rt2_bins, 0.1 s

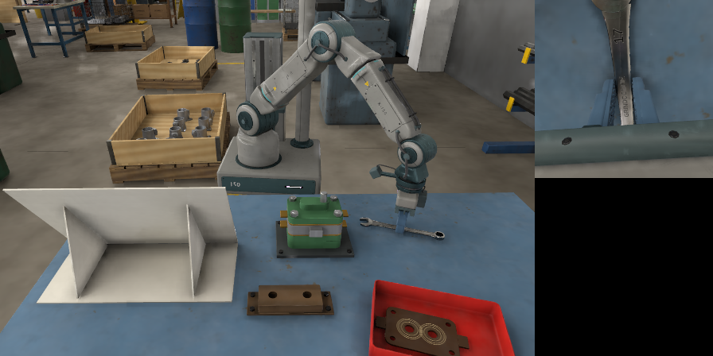R 404 427 14, 0 -1 -100, -96 26 0, 18. Base. Camera 1234 164 635, -86 -10 -51, -11 99 -1

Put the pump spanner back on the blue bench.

0 128 128 128 128 128 128 190 128 128 128
